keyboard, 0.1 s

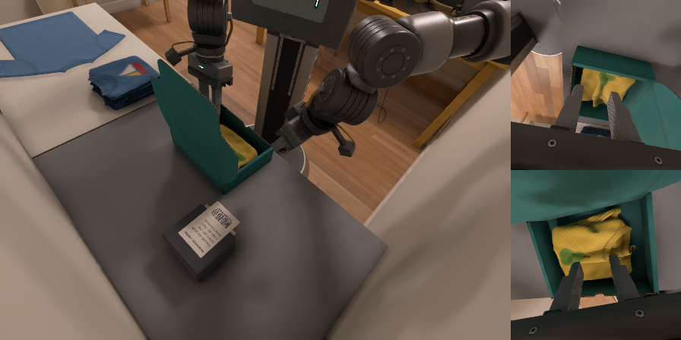R -69 460 507, 0 97 -24, -70 17 69, 34. L 110 444 392, -29 90 32, -73 1 -69, 32. Base. Camera 625, 8 82 57, 99 -10 0

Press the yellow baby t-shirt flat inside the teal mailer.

R> d1 f2 i1 q4
